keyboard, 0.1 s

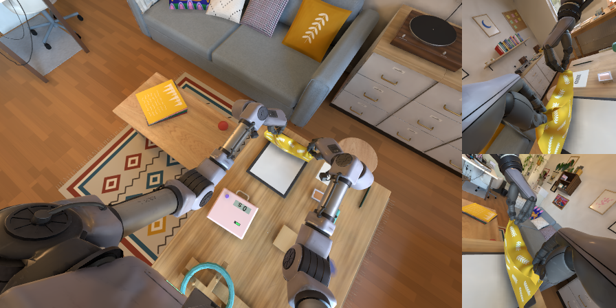R 332 729 296, -11 96 25, -20 -27 94, 0, tips 15 45 121, 21 54 124, 5 56 124, -11 51 122, -29 52 110. L 202 726 385, 27 96 0, -95 27 -16, 0, tips 14 -36 125, 21 -50 125, 5 -48 126, -11 -47 122, -28 -48 109. Base. Camera 1699, 0 93 36, 100 0 0

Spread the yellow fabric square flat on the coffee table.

R> d9 r15 w12 i1 e1 L> d8 r15 w13 i1 q1 l1
